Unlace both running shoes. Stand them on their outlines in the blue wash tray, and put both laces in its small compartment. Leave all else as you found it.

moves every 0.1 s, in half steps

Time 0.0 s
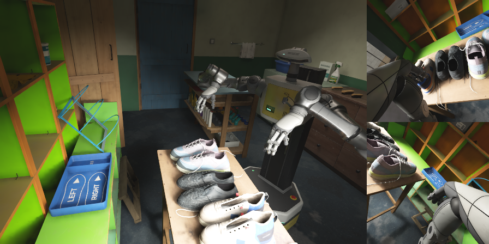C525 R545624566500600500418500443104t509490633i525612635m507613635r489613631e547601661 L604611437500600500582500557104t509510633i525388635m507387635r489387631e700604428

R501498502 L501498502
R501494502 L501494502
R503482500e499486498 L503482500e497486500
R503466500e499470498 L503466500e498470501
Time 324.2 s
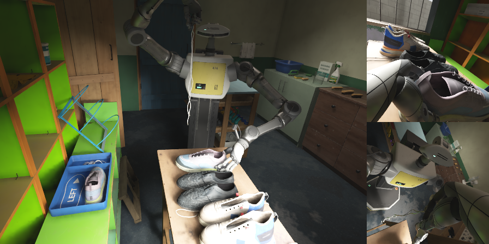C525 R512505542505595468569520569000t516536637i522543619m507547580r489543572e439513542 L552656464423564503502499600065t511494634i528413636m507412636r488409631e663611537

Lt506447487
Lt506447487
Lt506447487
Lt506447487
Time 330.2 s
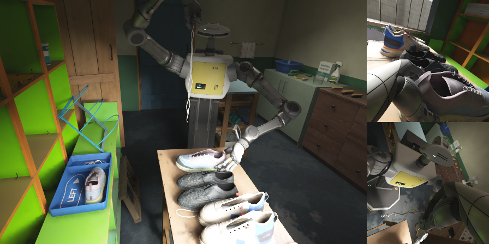C525 R512505542505595468569520569000t516536637i522543619m507547580r489543572e439513542 L552656464423564503502499600065t511494634i528413636m507412636r488409631e663611537

Lt505447487
Lt505447487
Lt505447487
Lt505447487
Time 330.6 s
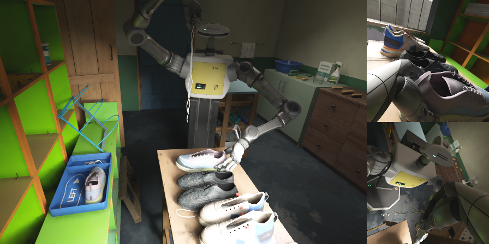C525 R512505542505595468569520569000t516536637i522543619m507547580r489543572e439513542 L552656464423564503502499600065t511494634i528413636m507412636r488409631e663611537

Lt505447487
Lt505447487
Lt505447487
Lt505447487
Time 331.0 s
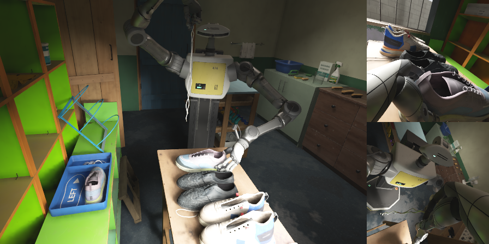C525 R512505542505595468569520569000t516536637i522543619m507547580r489543572e439513542 L552656464423564503502499600065t511494634i528413636m507412636r488409631e663611537

Lt505447487
Lt505447487
R505504504 L503500500t505447487
R511508504498502501500 L503482500497498502500t505447487
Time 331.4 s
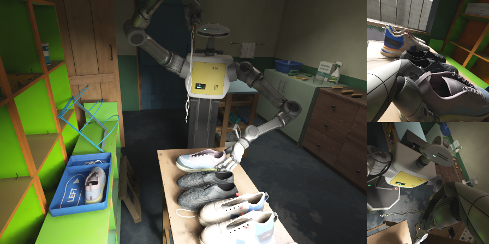C525 R512505542505595468569520569000t516536637i522543619m507547580r489543572e439513542 L552656464423564502502499600065t511494634i527413636m506412636r488409631e663610537

R518514506500504503500 L503460500498498507500t505447487
R521518511498506501500 L501436502497500510500t505447487
R524522517497506502500 L509422505497502510500t505447487
R526526518497508502500 L522420508499502508500t505447487e532446498
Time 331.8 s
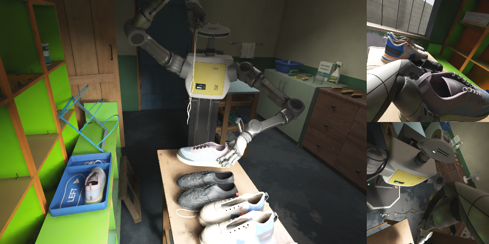C525 R517510543502594466572522566000t516536637i522543619m507547580r489543572e440513542 L553643464420560502502500600065t511495634i527413636m506412636r488409631e667606537

R534532517497508502500 L544418511499504506500t505447487e545426506
R538538516498510504500 L564420514500506503500t505447487e556410517
R542540518496510505500 L580424519501506502500t505447487e562394528
R543542520495510504500 L588430522502506499500t505447487e558392536
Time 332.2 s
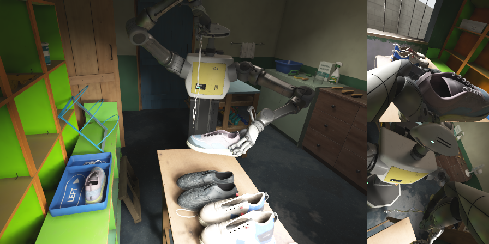C525 R525518546496593464575527560000t516536637i522543619m507547580r489543572e442512541 L567628467420559504505500600065t511495634i527413636m506412636r488409631e678588541

R542542521495510504500 L593432521499508498500t505447487e556386545
R540542519497512502500 L594436523500510500500t505447487
R540542519497512502500 L596442522500510500500t505447487
R540544519497512502500 L598446522502508499500t505447487
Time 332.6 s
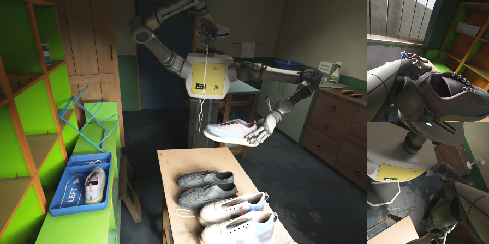C525 R534527550489592462579531552000t516536637i522543619m507547580r489543572e447510540 L587616472421560509511500599065t511495634i527413636m506412636r488409631e688565552

R540542519495510504500 L601454523500508500500t505447487
R540542519495510504500 L607458523501508502500t505447487
R542542518495510504500 L608466525501510502500t505447487
R542542518497510502500 L611472525500510500500t505447487
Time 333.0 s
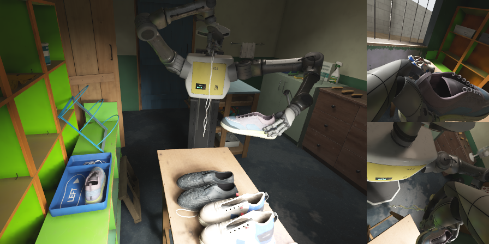C525 R543536553483590460582536545000t516536637i522543619m507547580r489543572e454506538 L608608477421560513517501598065t511495634i527413636m506412636r488409631e691543563

R539542518497510502500 L611480525502510499500t505447487
R536540517497510502500 L611482525503510500500t505447487
R534536517497510502500 L609480526501510502500t505447487
R529532515497508502500 L609480526501510502500t505447487
